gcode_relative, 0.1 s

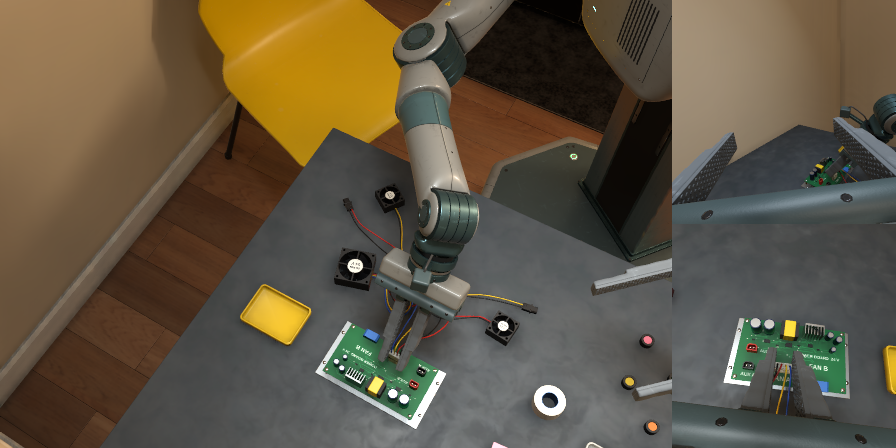R 682 346 48, 45 35 -82, 62 -79 0, 20. L 456 516 306, 99 -16 -7, -15 -99 4, 128. Camera 883 756 1248, -15 -48 -86, -93 36 -4

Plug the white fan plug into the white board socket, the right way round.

T1 G91 G1 X0.1 Y0.0 Z1.4 A0.0 B0.0 C0.0 S11.1
